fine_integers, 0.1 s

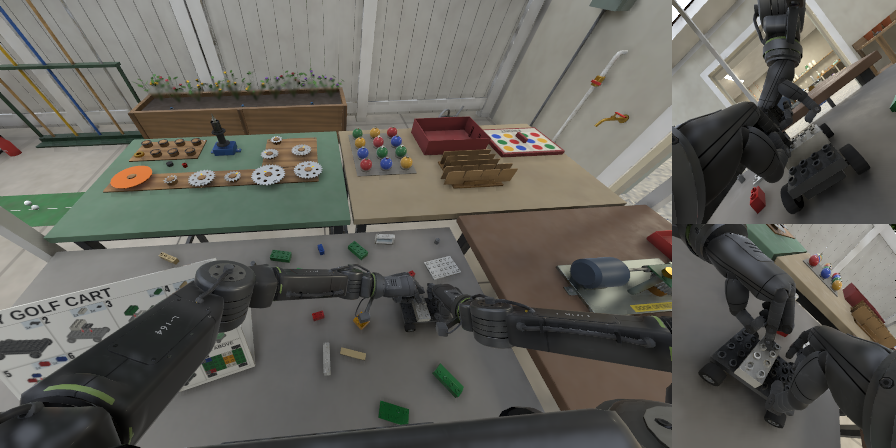R 359 -281 812, 2 5 -100, 100 2 2, 23, tips 14 15 90, 14 64 92, 6 37 62, -8 34 54, -18 33 48. L 379 -243 816, -9 -63 -77, 0 77 -64, 0, tips 18 -37 67, 14 -44 106, 5 -37 63, -8 -34 56, -19 -32 50. Base. Head -4 49. Camera 130 -8 1433, 66 -5 -75, -7 -100 0
35934,-28082,81222,-21799,-22303,-757,2304,1380,1497,9029,1369,6423,9185,561,3699,6214,-849,3402,5388,-1829,3289,4787,37897,-24307,81640,-518,-28743,10344,0,1795,-3730,6727,1385,-4366,10553,488,-3676,6265,-847,-3373,5588,-1893,-3226,4990,0,0,0,-742,8521

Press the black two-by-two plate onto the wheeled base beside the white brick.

35591,-28104,81257,-22014,-22441,65,2304,1367,1490,9036,1367,6428,9180,561,3690,6149,-849,3402,5588,-1791,3287,4826,37830,-24343,81280,-511,-28761,10281,0,1852,-3785,6802,1385,-4066,10453,492,-3643,6272,-837,-3385,5603,-1850,-3229,5041,-5,20,0,-742,8521
